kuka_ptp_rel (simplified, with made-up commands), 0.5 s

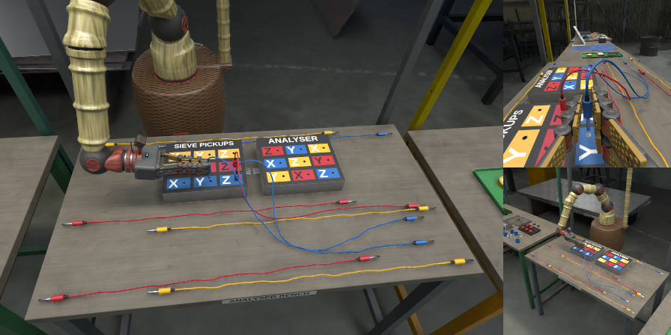R joints 19 31 37 88 69 88 22, 548 97 123, 1 98 -17, 100 -1 0, 13. Torso joints 187. Base. Camera 1169 145 809, -66 10 -75, 11 99 3

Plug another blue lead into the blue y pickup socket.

PTP_REL {A1 -0.36, A2 1.61, A3 0.37, A4 -0.95, A5 0.36, A6 -0.50, A7 -0.90}
GRIP(0.0)
